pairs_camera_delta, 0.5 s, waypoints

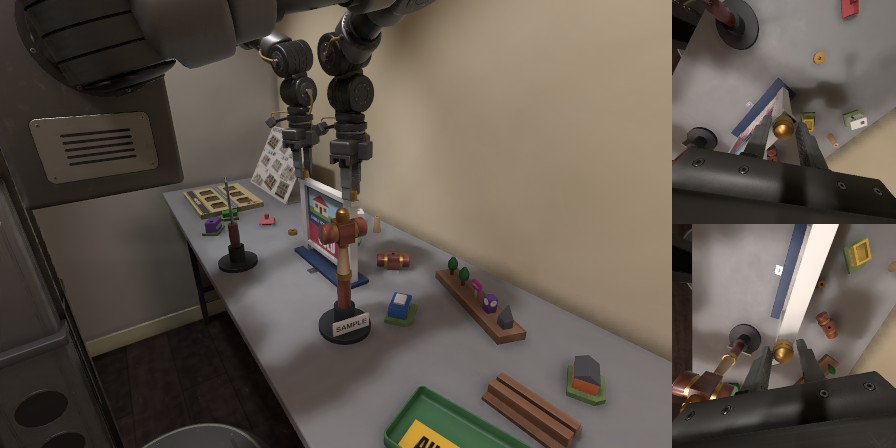R 34 -73 795, 2 92 39, 46 -36 81, 35. L -90 -146 977, 3 92 39, 48 -35 80, 35. Camera 489, -3 -92 -39

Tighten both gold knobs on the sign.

R: position x=+0 y=+0 z=-1 rotation rx=-1.7 ry=-66.2 rz=-28.1 | L: position x=+1 y=+0 z=-1 rotation rx=-2.0 ry=-66.1 rz=-28.0
